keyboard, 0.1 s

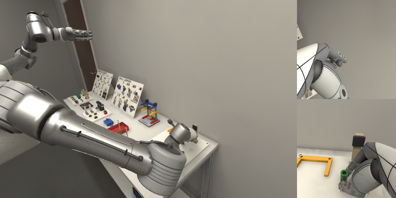R 154 617 726, -22 86 46, 90 0 43, 1, tips 16 38 134, 17 63 135, 7 47 75, -11 44 66. L -353 -10 952, 99 11 11, 12 -12 -99, 104, tips 9 10 133, 25 -112 135, 6 -113 135, -11 -113 131. Base. Camera 684, -4 42 91, 100 9 0

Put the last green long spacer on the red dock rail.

R> a10 r11 w1 q1 x1 middle 0 0 -2 ring 0 1 -1
